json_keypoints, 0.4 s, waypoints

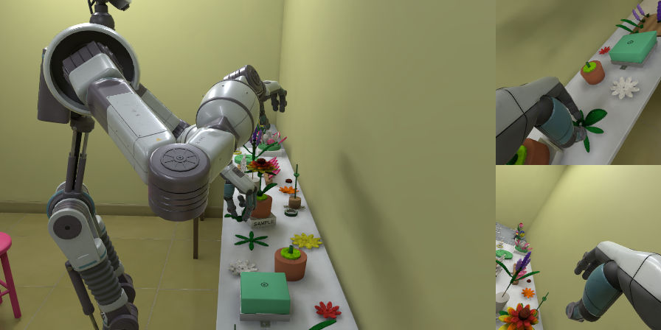R 552 -140 424, 43 34 -84, 66 52 55, 64, tips 21 16 153, 34 100 155, 9 100 155. L 439 -187 102, 2 -1 -100, -74 67 -2, 7, tips 21 -38 153, 24 -76 155, 9 -55 90. Camera 31 -1378 692, 32 89 -31, 95 -32 4
{"right": {"points": [500.5, -180.9, 524.2, 524.6, -162.4, 400.7, 579.8, -118.6, 446.7], "thumb": [21.3, 15.6, 153.2], "index": [33.8, 100.3, 155.1], "middle": [8.8, 99.9, 154.6]}, "left": {"points": [436.2, -186.5, 221.9, 429.1, -178.3, 101.6, 448.9, -196.3, 102.2], "thumb": [21.5, -38.3, 153.0], "index": [23.6, -76.4, 154.6], "middle": [8.7, -54.5, 90.2]}}

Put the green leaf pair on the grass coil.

{"right": {"points": [500.4, -181.3, 524.8, 524.6, -162.5, 401.3, 579.7, -118.7, 447.5], "thumb": [21.3, 15.7, 153.2], "index": [33.8, 100.5, 155.1], "middle": [8.8, 100.0, 154.6]}, "left": {"points": [492.9, -324.4, 235.1, 482.9, -317.0, 115.1, 503.1, -331.5, 115.1], "thumb": [21.4, -38.8, 153.1], "index": [23.5, -75.1, 154.2], "middle": [8.7, -54.5, 90.0]}}
